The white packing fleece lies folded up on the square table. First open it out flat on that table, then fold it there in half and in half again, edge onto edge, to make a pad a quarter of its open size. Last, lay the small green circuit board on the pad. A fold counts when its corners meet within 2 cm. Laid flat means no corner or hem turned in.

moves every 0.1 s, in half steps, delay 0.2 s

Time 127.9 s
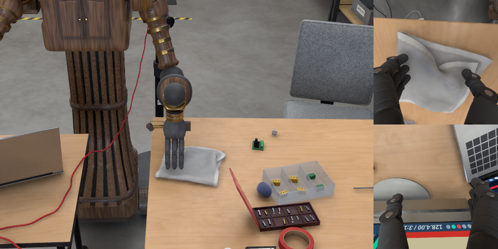C534 R306743549500600500600500507126t500425645i523574647m500574647r477574647e320702632 L497764593502600492500508600103t500561645i523440647m500440647r477441647e492733678

L500506504t500512500r500487500
L501504506t500512499i500489499m500489499r500488499
L501504506t500508499i500493499m500492499r500493499
L501504506t500506499
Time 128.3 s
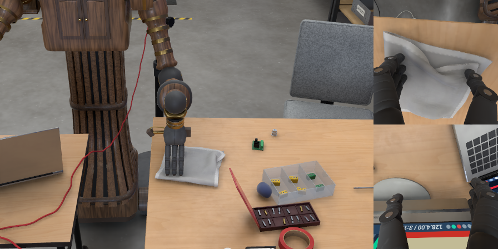C534 R306743549500600500600500507126t500425645i523574647m500574647r477574647e320702632 L497766594500600500500500600123t500571645i523430647m500430647r477430647e491732676

L501502506t500502499i500496499r500497499
L501502506r500499499
L501502506t500496502i500501501m500502501r500502501
L501502506t500491504i500506502m500506502r500507502
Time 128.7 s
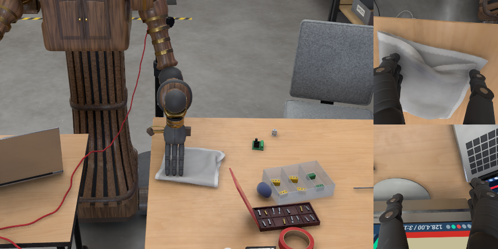C534 R306743549500600500600500507126t500425645i523574647m500574647r477574647e320702632 L497767595500600500500500600126t500576644i523425646m500424646r477424646e491733677

L501502506t500488505i500508503m500509503r500508503
hold
Lt500491503i500505502r500505502
Li500504501
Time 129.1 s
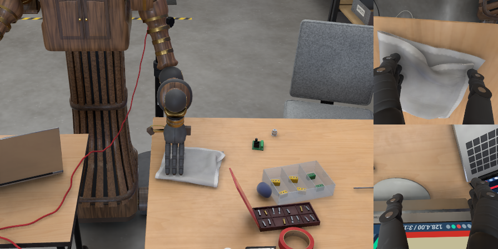C534 R306743549500600500600500507126t500425645i523574647m500574647r477574647e320702632 L497766596500600500500500600124t500570647i523428648m500428647r477428647e491733678

Lt500495501
hold
L499506503
Lt500498500i500501500m500501500
Lt500499500r500501500
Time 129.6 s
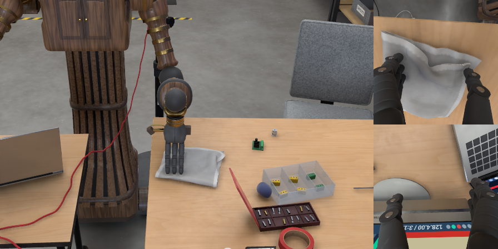C534 R306743549500600500600500507126t500425645i523574647m500574647r477574647e320702632 L497766596500600500500500600118t500566648i523431648m500430648r477430648e491733678

L501500502t500495501i500503501m500503501r500504501
L501490502t500494501i500504501m500504501
L499478503
L501468502498498501500m500503500r500503500
L504468500490492498500t500510496i500496498m500497498r500497498
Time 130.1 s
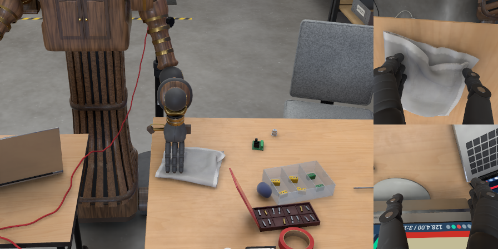C534 R306743549500600500600500507126t500425645i523574647m500574647r477574647e320702632 L497764596500600501500499600111t500562649i523434649m500433649r477433649e492732677

L507476501480484496500
L509482500484476499500
L513480498492470502500
L515478495493466504500
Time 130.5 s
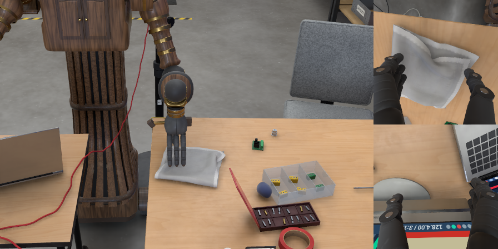C534 R306743549500600500600500507126t500425645i523574647m500574647r477574647e320702632 L499758596502600491488509599121t500570646i523430647m500431647r477431647e495733681

L513480496490468503500
L507488501494482501500
hold
hold
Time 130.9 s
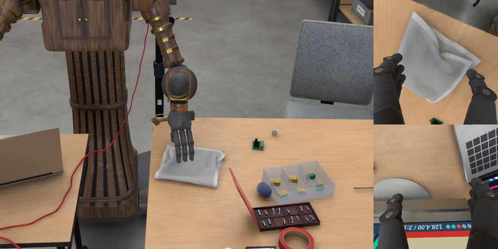C534 R306743549500600500600500507126t500425645i523574647m500574647r477574647e320702632 L501755595503599486468514594123t500571645i523430647m500430647r477430647e499731682

hold
L499498503497492499500t500491500i500507500m500507500r500507500
L496496504496484497500t500487500i500511500m500512500r500511500
L495496507496480497500t500488500i500511500m500511500r500511500
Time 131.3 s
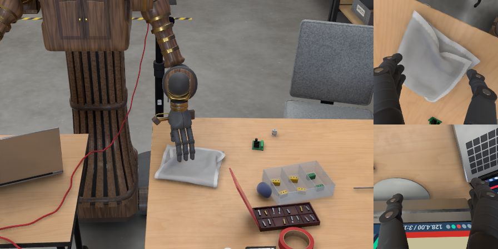C534 R306743549500600500600500507126t500425645i523574647m500574647r477574647e320702632 L501754595503599485466515593121t500570645i523431647m500432647r477432647e499732683

L496498506496480500500t500492500i500511500m500511500r500510500
L497498504496480500500t500495500i500511500m500511500r500510500
L496498504496482497500t500495500i500511500m500511500r500510500
L494498505496482497500t500494500i500511500m500511500r500510500
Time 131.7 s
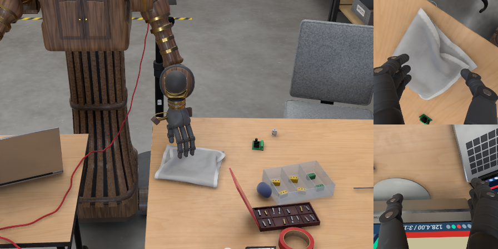C534 R306743549500600500600500507126t500425645i523574647m500574647r477574647e320702632 L500754597507598483452518586094t500558645i523446647m500446647r477446647e497733684

L496498506496480497500t500493500i500511500m500511500r500510500
L496496506496480497500t500492500i500511500m500511500r500511500
L496496504495482498500t500491500i500511500m500512500r500511500
L496498504495482498500t500490500i500512500m500512500r500512500
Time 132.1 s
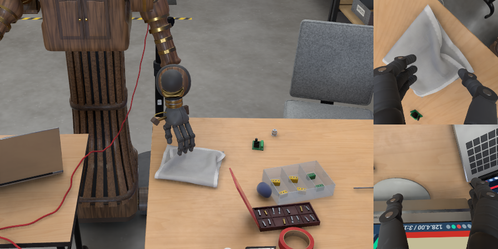C534 R306743549500600500600500507126t500425645i523574647m500574647r477574647e320702632 L499753598511598481441522578075t500552645i523458647m500459647r477457647e494734685

L496498506496482497500t500490500i500505500m500505500r500510500
L496496506496482497500t500490500i500505500m500505500r500506500
L496498504496480500500t500489500i500504500r500504500
L494498505496480500500t500496499i500501499m500501499r500502499
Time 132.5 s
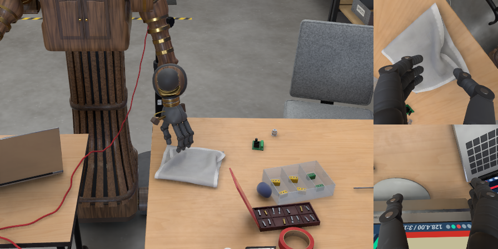C534 R306743549500600500600500507126t500425645i523574647m500574647r477574647e320702632 L499753599516597480431525568055t500542645i523467647m500469647r477469647e491736687

L496498504496482497500t500497499i500504499m500503499r500504499
L496498504496482497500t500497500i500501500m500501500r500501500
L494498505496480497500t500495500
L496496506496480497500t500495500r500499500
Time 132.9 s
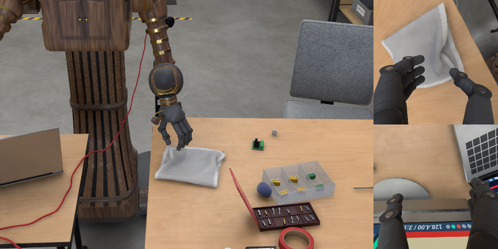C534 R306743549500600500600500507126t500425645i523574647m500574647r477574647e320702632 L498753600519596479422528556047t500536645i523471646m500471646r477472647e487737687

L496496506496482497500t500497500i500502500m500501500r500501500
L496498504495482498500t500494499i500504499m500503499r500503499
L496498504495480498500t500498500i500500499m500499500r500499500
L496498504497480499500t500499500i500499500m500499500r500499500
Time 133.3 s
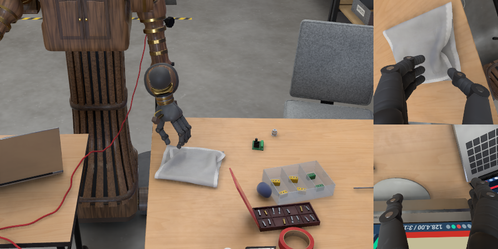C534 R306743549500600500600500507126t500425645i523574647m500574647r477574647e320702632 L497752601524595479415531543042t500531645i523472647m500472647r477472647e482738688

L496496504497482499500
L496498502497490499500
hold
hold
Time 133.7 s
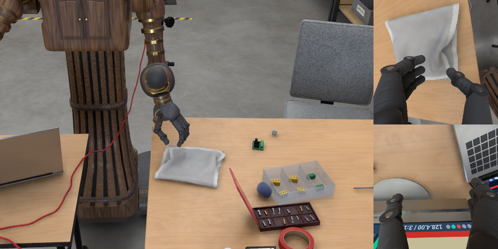C534 R306743549500600500600500507126t500425645i523574647m500574647r477574647e320702632 L496752601527594480411532532041t500530645i523471647m500471647r477472647e478739688

hold
L502500499504508500500t500509500i500492500m500492500r500491500
L504502498507516501500t500514500i500486500m500486500r500486500
L503504496504524500500r500487500
L503506496503530501500t500509500
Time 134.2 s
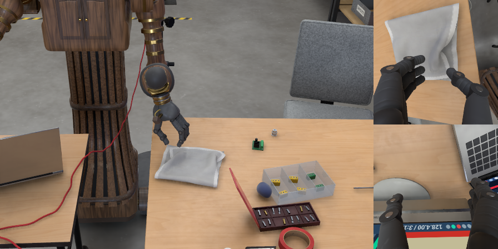C534 R306743549500600500600500507126t500425645i523574647m500574647r477574647e320702632 L496752601526595481412532536047t500533645i523468647m500468647r477468647e479738687

L501508497505534502500
L503506496512534501500
L502506495514534502500
L504506494513534503500
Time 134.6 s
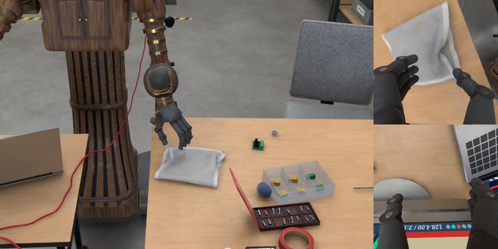C534 R306743549500600500600500507126t500425645i523574647m500574647r477574647e320702632 L496754600521596480423529556068t500544645i523458647m500458647r477458647e484738687

L504508496505534502500
L503506496501534502500
L503506496504534503500
L503506496508536503500
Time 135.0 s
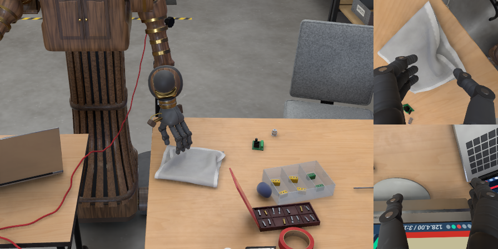C534 R306743549500600500600500507126t500425645i523574647m500574647r477574647e320702632 L497755599515597482440524576069t500544645i523458647m500458646r477458647e489736687

L504506494508536503500
L502506495509534504500
L503506496509534504500
L503508496508532503500
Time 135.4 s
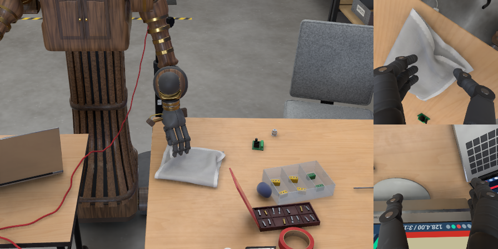C534 R306743549500600500600500507126t500425645i523574647m500574647r477574647e320702632 L497757598509598484462518591069t500544645i523458647m500458646r477458647e493735685

L503512496506526504500
L501516497504520503500
L502522499503512501500
L500528500503504501500
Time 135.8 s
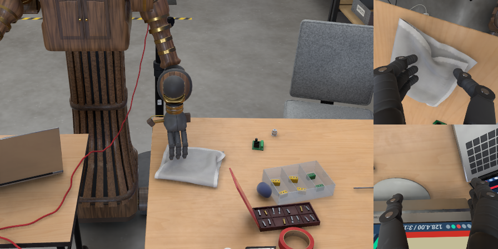C534 R306743549500600500600500507126t500425645i523574647m500574647r477574647e320702632 L498759597503599488483512598069t500544645i523458647m500458646r477458647e495734684

L499530498511502504500
L499528498520500504500
L499516498514500502500
L500506500
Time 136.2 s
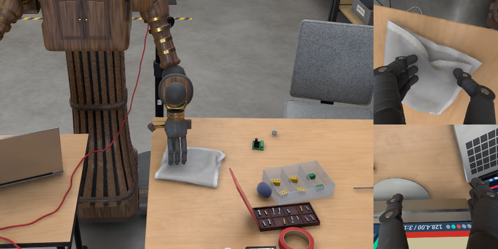C534 R306743549500600500600500507126t500425645i523574647m500574647r477574647e320702632 L498765597501600495487505599069t500544645i523458647m500458646r477458647e493733681

hold
hold
Lt500505500i500495500m500495500r500495500
L500504504t500515500i500485500m500485500r500485500
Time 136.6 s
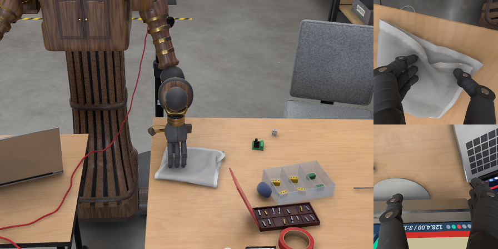C534 R306743549500600500600500507126t500425645i523574647m500574647r477574647e320702632 L498766597500600499487501599069t500544645i523457646m500457646r477457647e493733680

L499502507t500519499i500481499m500481499r500481499
L500502509t500519499i500482499m500482499r500482499
L502504508t500516498i500487499m500487499r500487499
L501502506t500511498i500492499r500492499
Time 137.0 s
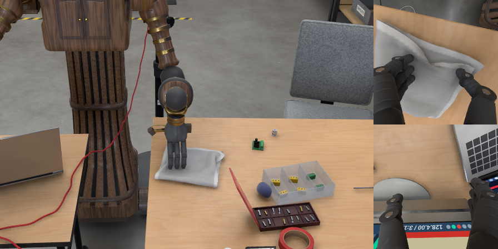C534 R306743549500600500600500507126t500425645i523574647m500574647r477574647e320702632 L498766598500600499487501599093t500555645i523444647m500444647r477444647e493733681

L501502506i500496499m500497499r500496499
L501502506i500499499m500500499r500499499
L499502507t500492501i500502501m500502501r500501501
L499502507t500485502i500506502m500506502r500506502
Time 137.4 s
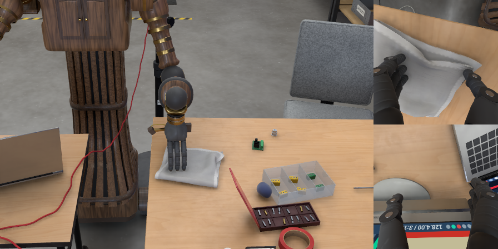C534 R306743549500600500600500507126t500425645i523574647m500574647r477574647e320702632 L498767599500600499487501599112t500565644i523435646m500435646r477436646e493734682

L499500507t500480502i500509502m500508502r500508502
hold
Lm500505501
L501504502
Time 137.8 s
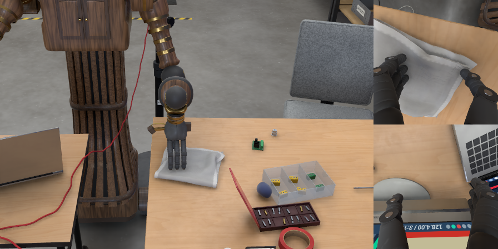C534 R306743549500600500600500507126t500425645i523574647m500574647r477574647e320702632 L497766600500600499487501599095t500553645i523440647m500440647r477440647e493734683

hold
Lt500496500r500502501
Lt500496500i500503501m500503501r500503501
L500498500t500498500i500502500m500502500r500503500
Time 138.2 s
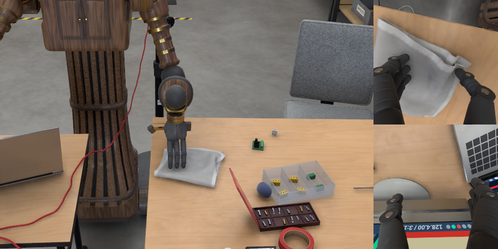C534 R306743549500600500600500507126t500425645i523574647m500574647r477574647e320702632 L497766600500600499487501599087t500547646i523443647m500443647r477442647e493734683

L502490499t500501500i500501500m500501500r500501500
L501476497t500503500i500499500m500499500
L503466496m500499499r500499499
L501474497t500512499i500499499
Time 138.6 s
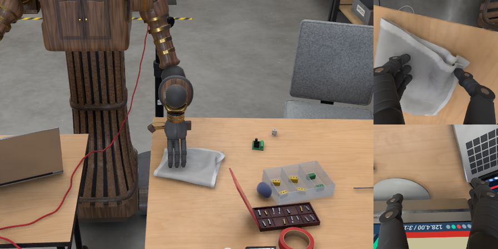C534 R306743549500600500600500507126t500425645i523574647m500574647r477574647e320702632 L498764600500600499487501599085t500547646i523444647m500444648r477444648e494733682

hold
L500498500
hold
Lt500502500
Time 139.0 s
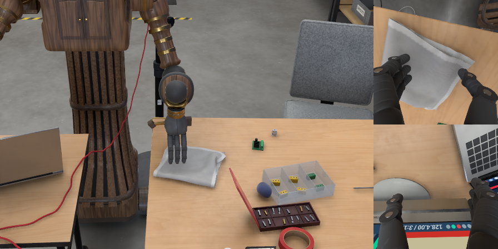C534 R306743549500600500600500507126t500425645i523574647m500574647r477574647e320702632 L498761600500600499487501599095t500556645i523444647m500443647r477444647e494733680

L502496499498504501500
L506492499496512502500
L511490499492522502500
L514488497489528501500
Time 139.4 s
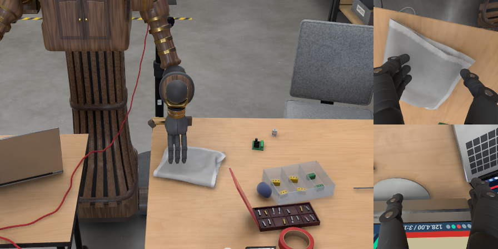C534 R306743549500600500600500507126t500425645i523574647m500574647r477574647e320702632 L498760599500600498491502600097t500558645i523443646m500443647r477443647e496732681

L514484497487532500500
L516482496486534498500t500498500i500501500
L517486498490536498500t500490500i500510500m500509500r500509500
L515488499492536497500t500488500i500512500m500512500r500512500
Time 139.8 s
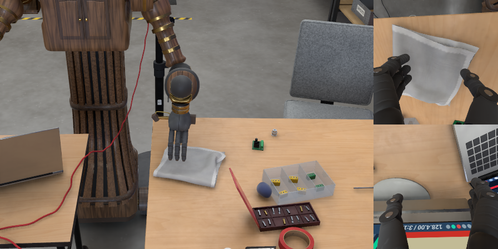C534 R306743549500600500600500507126t500425645i523574647m500574647r477574647e320702632 L502757598498599488515512598097t500558645i523443646m500443647r477443647e502731685

L513490498494536496500i500512500m500512500r500512500
L511492499497536495500t500493500i500512500m500512500r500512500
L511492499499536494500i500512500m500512500r500512500
L509492500499536494500t500495500i500512500m500512500r500512500
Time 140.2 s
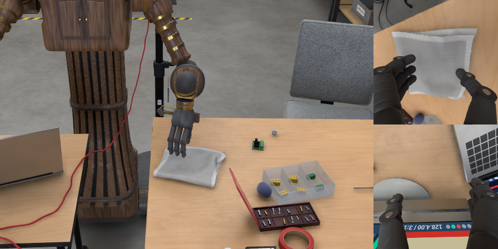C534 R306743549500600500600500507126t500425645i523574647m500574647r477574647e320702632 L504755598497599485542515590074t500548645i523457646m500456647r477456647e507729686

L509492500498536496500t500493500i500512500m500512500r500512500
L512490501498536496500t500491500i500510500m500511500r500511500
L512492501499536494500t500489500i500505500m500505500r500505500
L511492499499536494500t500488500i500504500m500504500r500504500
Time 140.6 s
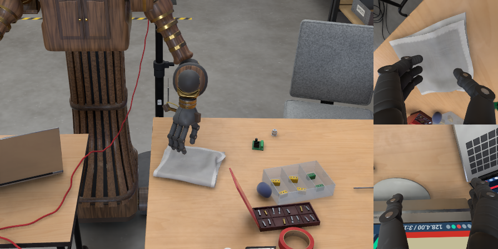C534 R306743549500600500600500507126t500425645i523574647m500574647r477574647e320702632 L507753598497599485565514575054t500542645i523470647m500470647r477470647e510727686

L511492499499536494500t500492500i500501500m500501500r500501500
L509492500499536494500t500498499i500503499m500504499r500504499
L510492502499536494500t500496500i500501500m500501500r500501500
L512492501499536494500i500501500m500502500r500502500
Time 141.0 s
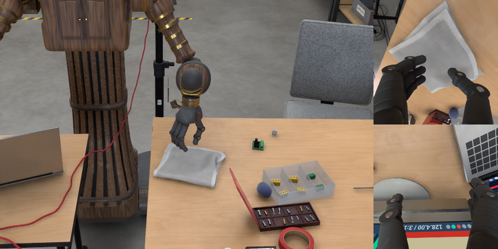C534 R306743549500600500600500507126t500425645i523574647m500574647r477574647e320702632 L509751598497599485584511554041t500532645i523473646m500473647r477473647e512726686

L511492499499536494500t500493499i500503500m500503500r500503500
L509492500500536496500t500499500i500500501m500501500r500501500
L509492500500536496500t500495499i500502500m500502500r500502500
L511492499497536495500t500500501i500498500m500498500r500498500
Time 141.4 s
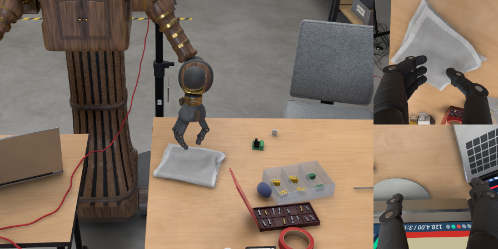C534 R306743549500600500600500507126t500425645i523574647m500574647r477574647e320702632 L511750598497599485596507528035t500528645i523475646m500476647r477476647e515724686

L512492501497536495500i500499500
L510492502499536494500
L509492500499534494500
L511492499499534494500
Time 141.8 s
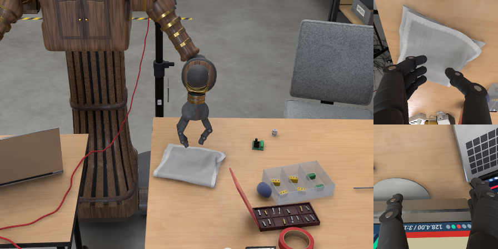C534 R306743549500600500600500507126t500425645i523574647m500574647r477574647e320702632 L513748598497599485600503501036t500528645i523474647m500474647r477474647e517723686

L509492500500530496500
L507494501499522498500
L504496500499514498500
hold
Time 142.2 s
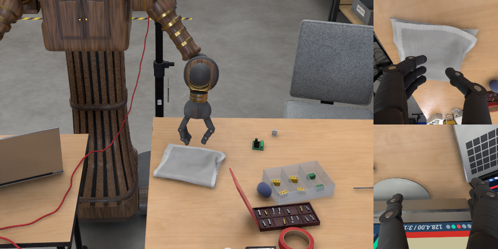C534 R306743549500600500600500507126t500425645i523574647m500574647r477574647e320702632 L515747597497599485598500479037t500528645i523474647m500474647r477474647e519721686

hold
L503502501t500498500i500501500m500501500r500501500
L519510502504502503500t500496499
L539518503509506504500t500493498i500503499m500503499r500503499
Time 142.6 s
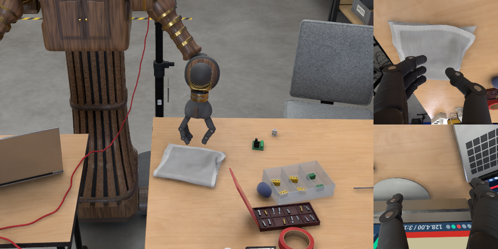C534 R306743549500600500600500507126t500425645i523574647m500574647r477574647e320702632 L516747597497599485597499476036t500528645i523474647m500474647r477474647e520721686

L561528505514510506500t500497499i500501500m500501500r500501500
L574536505516512510500t500496499i500503500m500502500r500502500
L580536505517510512500t500502501i500500501
L576534505516510510500r500501500
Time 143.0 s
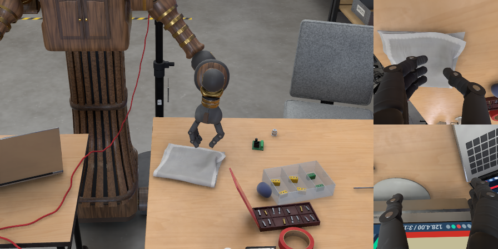C534 R306743549500600500600500507126t500425645i523574647m500574647r477574647e320702632 L528753598491599495595507470030t500523644i523476646m500476646r477476646e524717684

L558532504512508505500
L538528504506506504500
L519526502504504503500
L507528501i500500499
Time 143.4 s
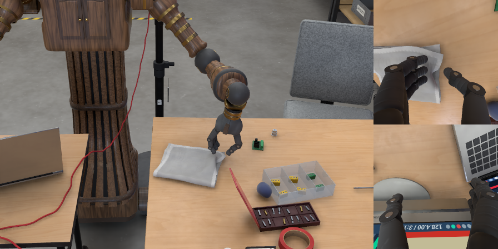C534 R306743549500600500600500507126t500425645i523574647m500574647r477574647e320702632 L541760599485599505592516465031t500525645i523476647m500477646r477477646e526713678

L503528501
L500526500t500495500i500505500m500504500r500504500
L496514500500500500500
L495504503502500504500t500494500m500505500r500504500
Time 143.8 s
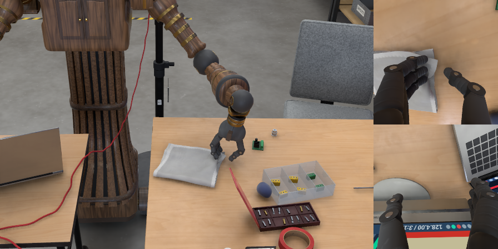C534 R306743549500600500600500507126t500425645i523574647m500574647r477574647e320702632 L542766599484599506592517464030t500525645i523477646m500477646r477477646e524714678

L495502503503500505500t500495500i500506500m500505500r500504500
L496502502503500505500t500495500i500506500m500504500r500504500
L495502503504500507500t500495500i500506500m500505500r500504500
L495502503504500509500t500495500i500506499m500505500r500504500
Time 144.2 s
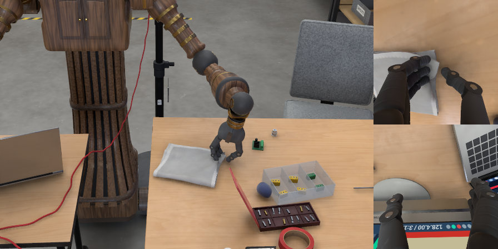C534 R306743549500600500600500507126t500425645i523574647m500574647r477574647e320702632 L541767600481598507591520465018t500518645i523483647m500483646r477482646e524714677

L495502503504500512500t500495500i500506499r500504500
L495502503504500513500t500495500i500506500m500505500r500504501
L496502502505500515500t500495500i500505500m500505500r500503501
L496502502505500515500t500495500i500505500r500504500
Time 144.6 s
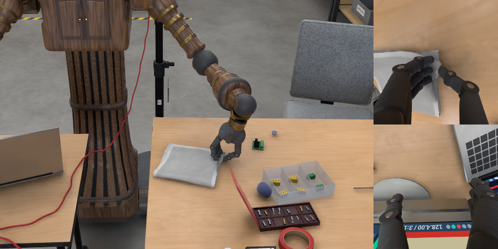C534 R306743549500600500600500507126t500425645i523574647m500574647r477574647e320702632 L540767600473596510589528465007t500513645i523489647m500488646r477487646e524713674

L496500502505498511500t500496500i500506500m500505500r500505500
L499500503504500507500t500495500m500505500
Lt500495500i500506500m500506500r500504501
L500502500t500499499i500505499m500507499r500505500
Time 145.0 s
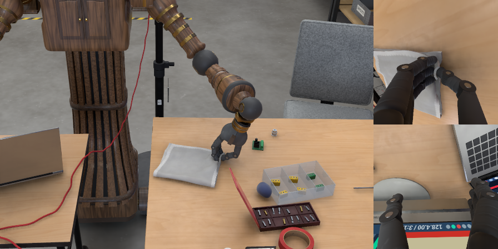C534 R306743549500600500600500507126t500425645i523574647m500574647r477574647e320702632 L539767601465593513587537467002t500510645i523495647m500490648r477492647e524711671

Lt500499499m500503499r500506500
Lm500503498r500507499
Lt500494498m500506498r500502499
Lt500491496i500504498m500508497r500503497
L501500502t500488495i500505498m500509497r500504497
L501492502
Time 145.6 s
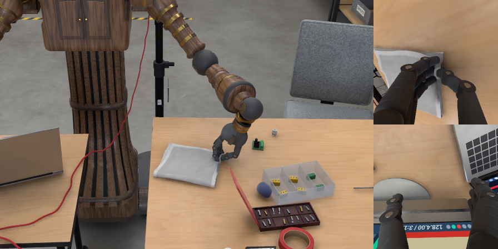C534 R306743549500600500600500507126t500425645i523574647m500574647r477574647e320702632 L539767601465593513586538466001t500510646i523498647m500491648r477495647e523711671

L502484504
L504484509500496500500
L507488514501494502500m500510496
L509494518502492504500
